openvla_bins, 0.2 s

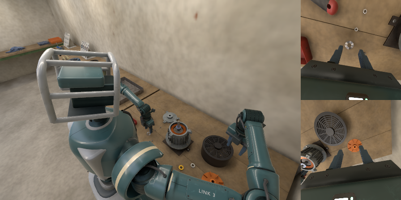R 405 230 650, 9 78 62, 51 50 -70, 50. L -13 227 1044, 11 79 60, 64 41 -65, 48. Base. Camera 869, -10 -79 -61

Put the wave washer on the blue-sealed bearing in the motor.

128 128 128 128 128 128 115 126 135 135 128 128 128 112 128 128 128
